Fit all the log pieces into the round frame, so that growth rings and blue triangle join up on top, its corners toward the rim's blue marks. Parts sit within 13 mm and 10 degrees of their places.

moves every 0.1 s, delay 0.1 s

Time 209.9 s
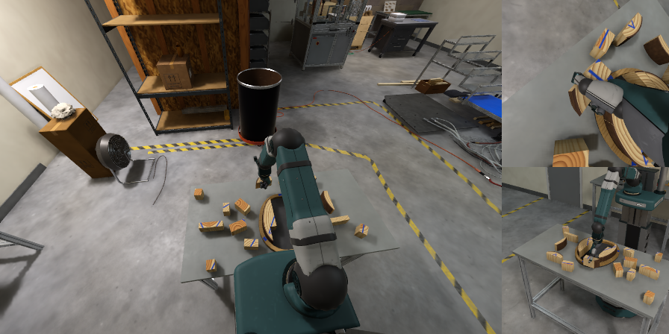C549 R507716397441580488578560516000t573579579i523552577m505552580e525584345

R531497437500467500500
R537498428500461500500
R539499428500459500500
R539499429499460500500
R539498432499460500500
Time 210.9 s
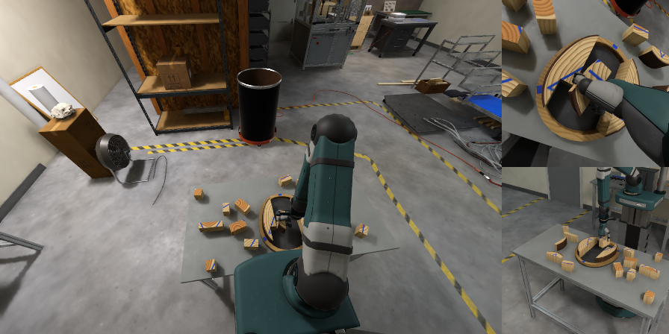C549 R546714328497580440504560580000t573579579i523552577m505552580e550566336

R508502485500491500500
R503501495500496500500
R501500499
R500500500
hold
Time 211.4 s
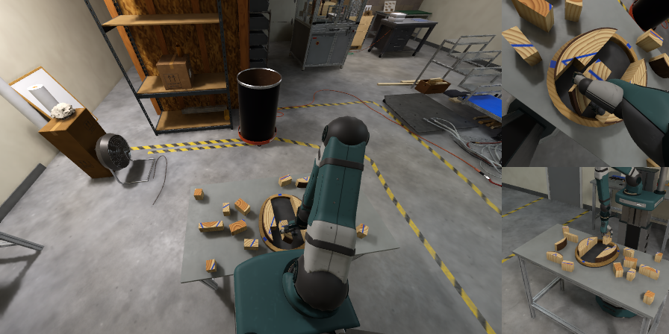C549 R552715319507580440490560579000t572579579i523552577m505552580e556568335

hold
R500503500500501500500
R500507499
R499514499500501500500
R499521500
R500525500
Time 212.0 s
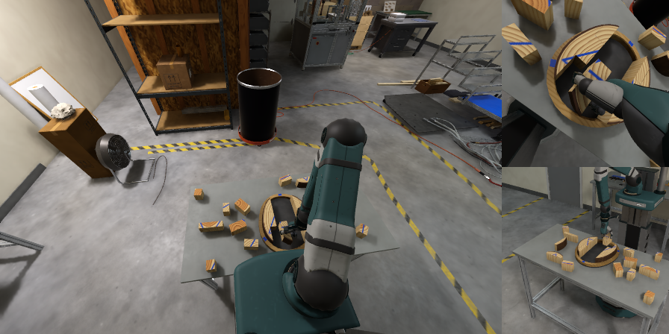C549 R551718319506580440492560579000t573579579i523552577m505552580e557571338

R500526500
R500523500
R500518500
R500512500
R500507500
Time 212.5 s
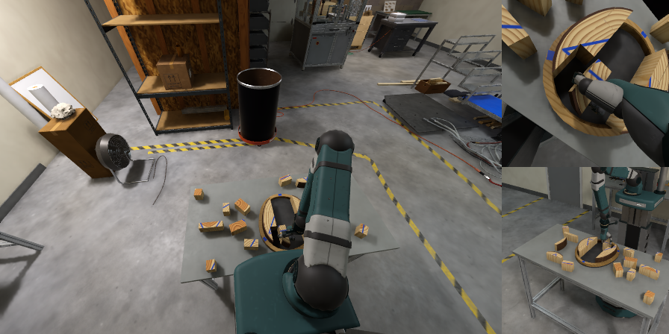C549 R551731319506580440492560579000t573579579i523552577m505552580e559585344

hold
hold
hold
Rt515492497
hold
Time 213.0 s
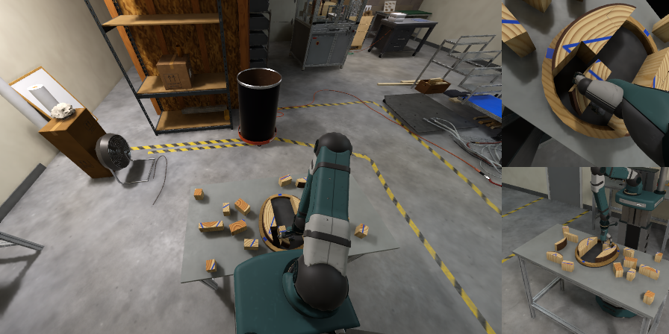C549 R551733319506580440492560580000t573579579i523552577m505552580e559587345

Rt515492496
Rt514490496
Rt512490495
Rt511490495
Rt508491495
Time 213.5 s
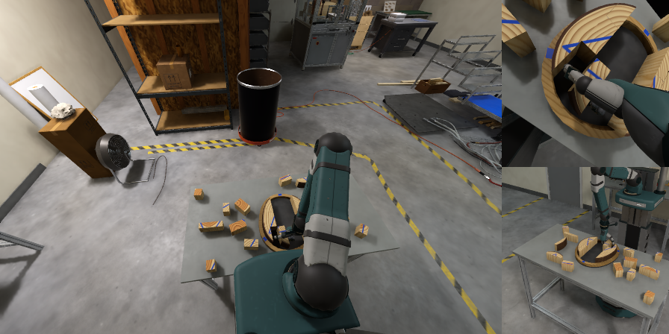C549 R551733319506580440492560579000t596565573i522552576m505552580e559587345

Rt507492495
Rt506492496
Rt505495497
Rt503497497
hold
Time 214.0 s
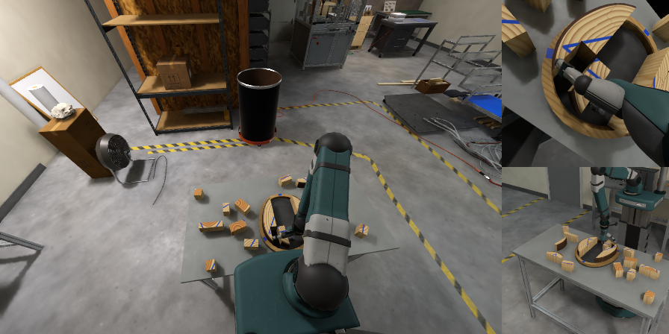C549 R551733319506580440492560579000t607553566i522552576m505552580e559587345

R500501500t501502495
R502503500500501500500t501502495
R503504501500502500500t501502496
R499502500500502500500t501501497
R493501500
R487500500t501501498
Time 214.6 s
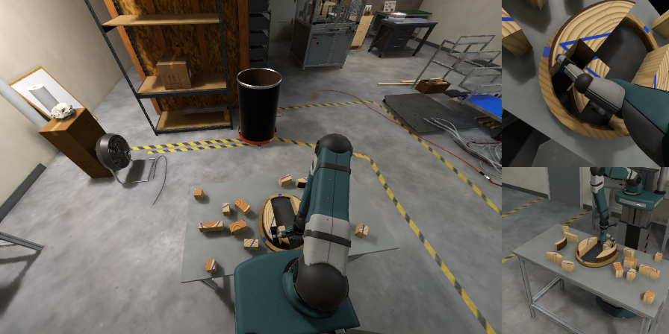C549 R551734319505580440493560580000t608555560i522552576m505552580e559588345

R484500500
R484500500
R485500499
R487500499
R490500499
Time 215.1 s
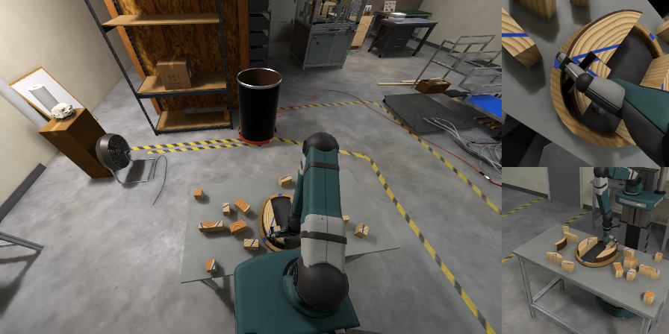C549 R544734319505580440494560580000t609556558i522551576m505552580e550589347

R493500499
R496499500
R500498500
R504496500
R505490500
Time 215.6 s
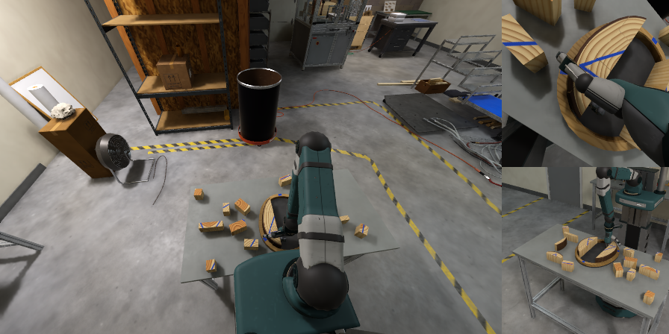C549 R541734318505580440494560580000t609556558i522551576m505552580e546589348

R503483501500501500500
R501471504t500500499
R500461508t500501499
R500467512500499500500
R499478514499498500500t500501499
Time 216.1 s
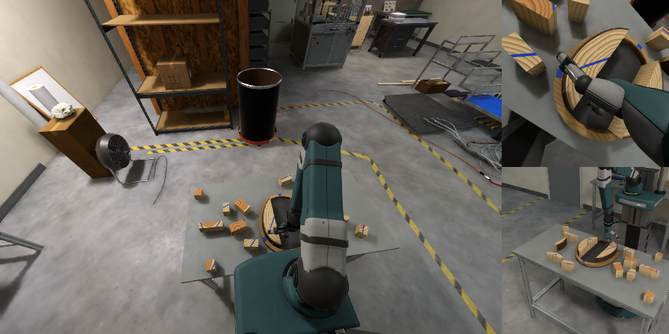C549 R542721320504580440494560580000t609556557i522551576m505552580e546575341

R499488511
R500495506t500499499
R500499501500500500500t501499499
Rt501498499
R500500500t501499499
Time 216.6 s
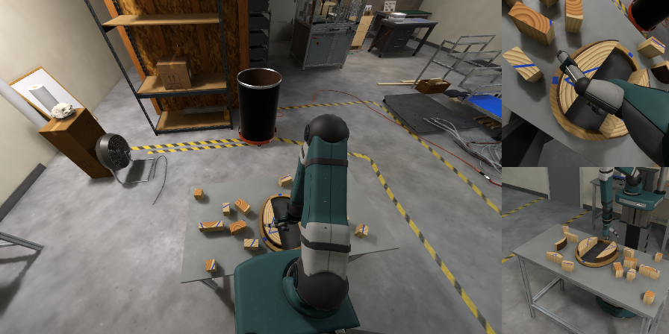C549 R542715324505580440493560579000t609557556i522551576m505552580e545567337

Rt501499499
R502500502
R507500507500501500500
R515501515500503500500t501500499
R527501527500504500500
R539502538500505500500t501499499
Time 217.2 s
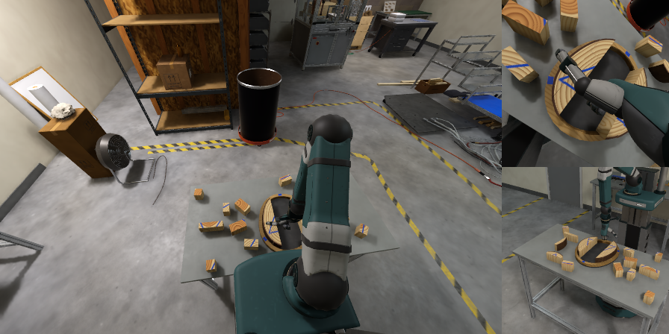C549 R545715328504580440495560580000t611555555i522551576m505552580e548567337

R548502541500505500500t501498499
R553503540500504500500t501498498
R556503540
R556502541t500500499
R556502544501499500500t500501499
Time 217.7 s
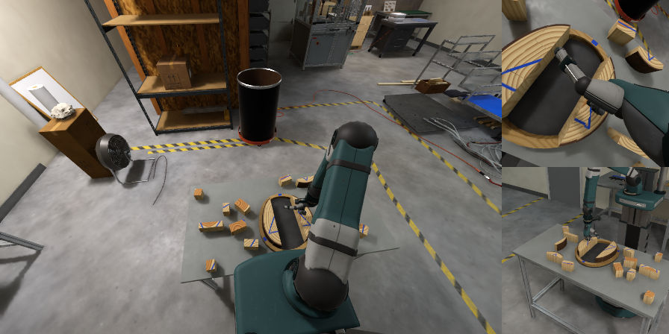C549 R570716349499579439500561579000t613553552i522551576m505552580e565572335

R555503545501497500500t500502500
R555503546501496500500
R555502546501496500500t500501499
R553502544501496499500t501499499
R549502541501495499500t501498498
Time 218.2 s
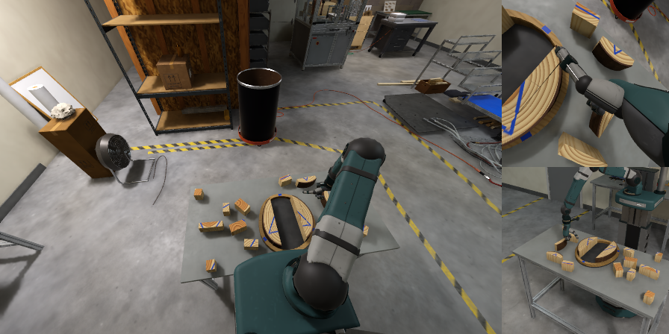C549 R600718374502579439496561579000t613555552i522551576m505552580e578587337

R536502531
R523501519501498499500
R511500510t501500499
R505500505t500501499
R501500502500499500500
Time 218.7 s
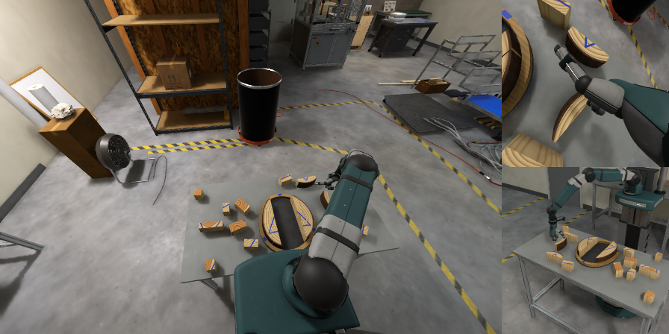C549 R618718388505580440493560579000t614553550i522551576m505552580e583604339

Rt500500499
Rt500500499
hold
R501500498t501499499
R506502488500502500500t501500499
R510505475500504500500
